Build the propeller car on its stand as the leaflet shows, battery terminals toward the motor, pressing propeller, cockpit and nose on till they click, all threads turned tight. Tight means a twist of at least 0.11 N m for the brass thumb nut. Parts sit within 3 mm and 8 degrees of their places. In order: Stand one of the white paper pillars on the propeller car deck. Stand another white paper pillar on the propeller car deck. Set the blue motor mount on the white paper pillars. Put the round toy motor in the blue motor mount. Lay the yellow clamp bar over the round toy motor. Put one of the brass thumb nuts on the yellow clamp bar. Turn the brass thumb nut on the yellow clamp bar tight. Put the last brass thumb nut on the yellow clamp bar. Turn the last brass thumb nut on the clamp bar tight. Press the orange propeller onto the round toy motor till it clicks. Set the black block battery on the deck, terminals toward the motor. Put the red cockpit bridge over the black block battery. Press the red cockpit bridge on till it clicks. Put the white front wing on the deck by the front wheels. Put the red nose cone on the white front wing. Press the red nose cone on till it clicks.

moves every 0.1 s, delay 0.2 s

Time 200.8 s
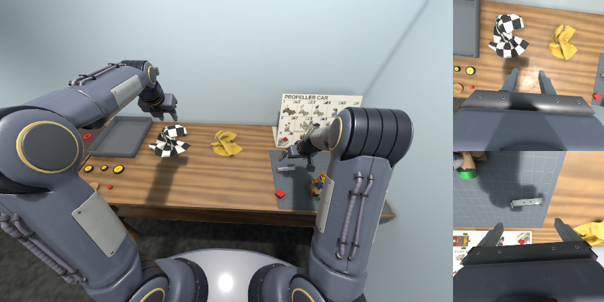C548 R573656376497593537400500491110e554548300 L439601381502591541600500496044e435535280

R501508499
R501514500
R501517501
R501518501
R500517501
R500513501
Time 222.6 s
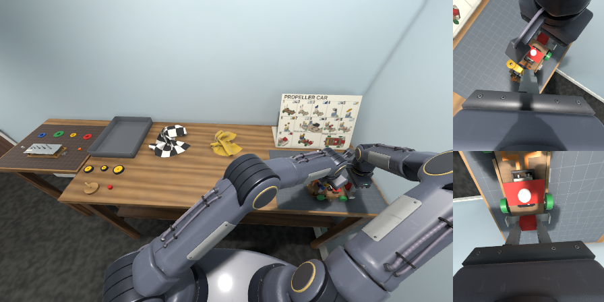C548 R635668344522597499507500600032e600562286 L602650340548585523543500410000e507574293

hold
R499499499500501500510
R499499499500501500509
hold
hold
R499498499
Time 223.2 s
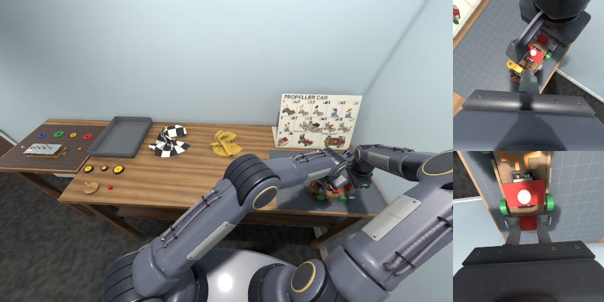C548 R634669344522598498507500600032e600562287 L602650340548585523543500410000e507574293

R500494499
R500489499
R501488499
R502490499
R502494499
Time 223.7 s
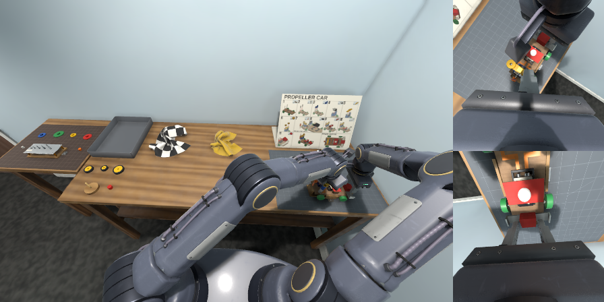C548 R635667344522598498507500600041e599561286 L602650340548585523543500410000e507574293

hold
hold
hold
R499499499500500500472
hold
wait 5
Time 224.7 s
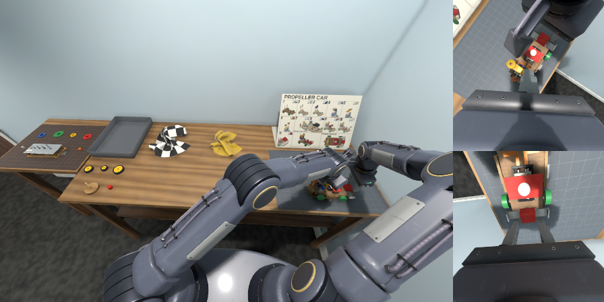C548 R636664344522598498507500600041e599561285 L602650340548585523543500410000e507574293

hold
hold
hold
L499501499
R499501499 L498506499
R499502499 L498507499
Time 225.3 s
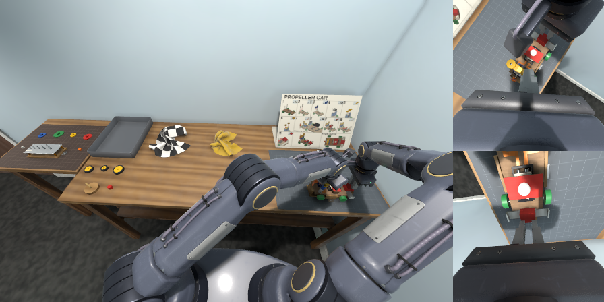C548 R636664344522598498507500600013e599561285 L602650340548585523543500410000e507574293

R499503499 L498504499500499500500
R499503499 L498501499
R499504499 L498502499
R499506499 L498504499
R499508499 L499507499
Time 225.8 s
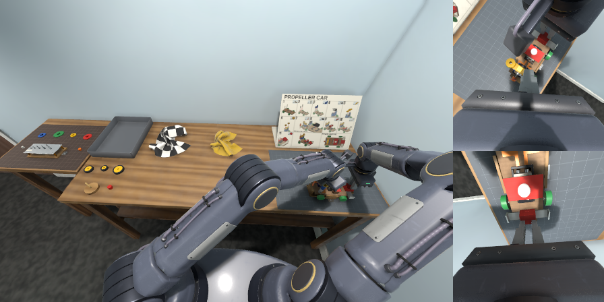C548 R636666344522598498507500600013e600561286 L601652340548585523544500410000e508574293

R499510499499499500500 L499509499
R500512499 L499511499
R499512499 L499512499
hold
R499510499 L499510499
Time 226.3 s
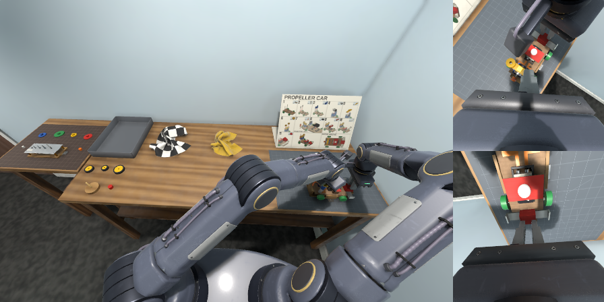C548 R637666345523597498507500600013e601562287 L602652341549584524544500410000e509575294

R499507499 L499507499
R499504499 L499503499
R499501499 L498501499
R499498499 L498499499
R499495499 L498497499
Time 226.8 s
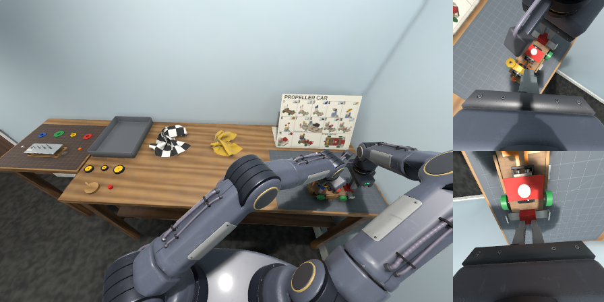C548 R636666344522597498507500600013e600562287 L602652341548585524544500410000e508575294

R499494499 L499496499
L499496498
hold
hold
hold
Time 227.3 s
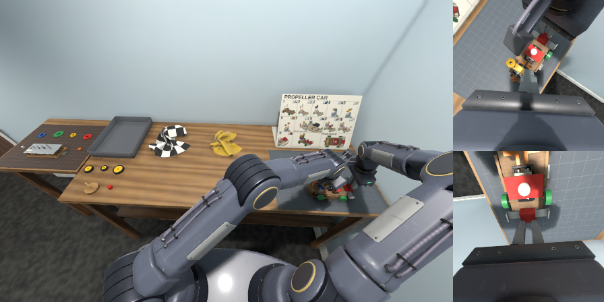C548 R636665344522597498507501600013e599561286 L601651340547585523544500410000e507574293

R499495499500500500532 L499495499500500500540
R499490499 L498489499500500500540
R499481499 L497479498501500500540
R500473499 L494470497501500500540
R502462499 L488460495500500500540
R504455499 L482454493500500499527
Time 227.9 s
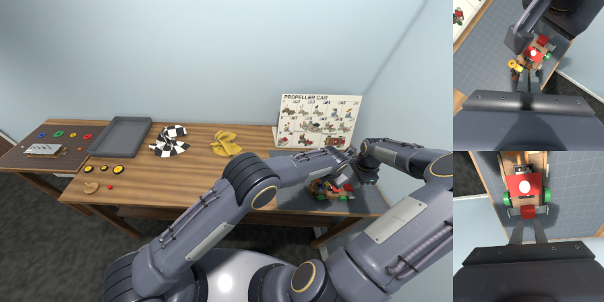C548 R636659344522598498507501600030e599559284 L601645340547585524544500410011e506572292

R505449499 L476450490
R506448499 L471451488
R507452499 L471455488
R506460499 L475462490
R504472499 L482473492
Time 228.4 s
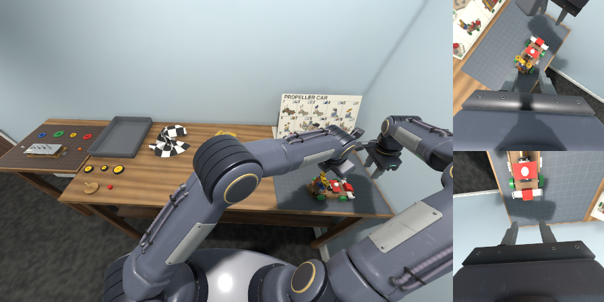C548 R639635344522597498507500600045e595552278 L590621336548584524544500410045e495555288

R502483499 L489484495
R501492499 L495492497
R500497499
hold
hold
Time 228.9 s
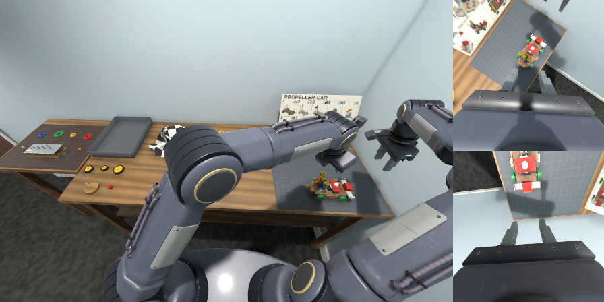C548 R641625344522598498507501600045e593550276 L583611333548585524544500410045e486547284

hold
hold
hold
hold
hold
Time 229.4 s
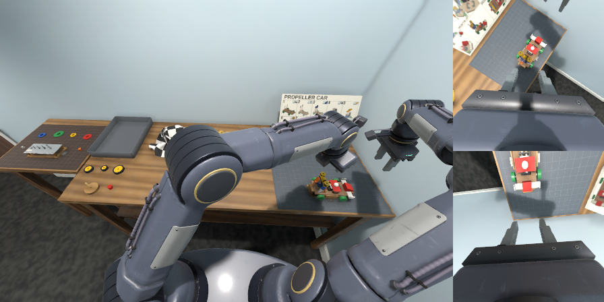C548 R641625344522598498507501600045e593550276 L583611333548585524544500410045e486547284

hold
hold
hold
hold
hold
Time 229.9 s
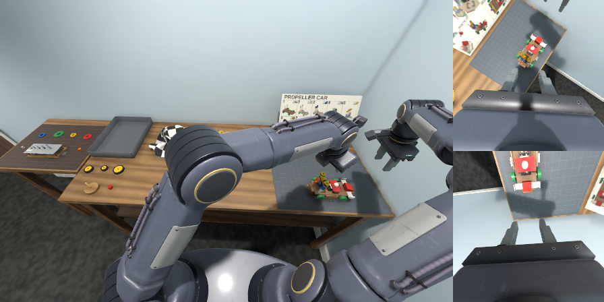C548 R641625343522598498507501600045e593550276 L583611333548585524544500410045e486547284

done
